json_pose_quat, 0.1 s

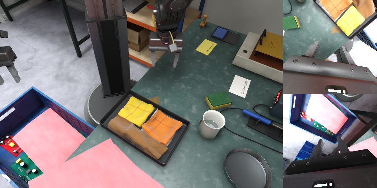R 334 -383 209, 11 0 -99, 4 100 0, 45. L 379 179 222, 2 2 -100, -29 -96 -3, 69. Base. Camera 898 -17 741, -60 13 -79, 21 98 0
{"right": {"position": [0.334, -0.383, 0.209], "rotation": [0.053, 0.021, 0.998, -0.001], "gripper": 0.045}, "left": {"position": [0.379, 0.179, 0.222], "rotation": [0.013, -0.989, 0.148, -0.009], "gripper": 0.069}, "base": [0.000, 0.000, 0.000]}

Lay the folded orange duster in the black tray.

{"right": {"rotation": [0.052, 0.021, 0.998, -0.001]}, "left": {"position": [0.344, 0.186, 0.232], "rotation": [0.009, -0.993, 0.114, -0.004], "gripper": 0.073}}
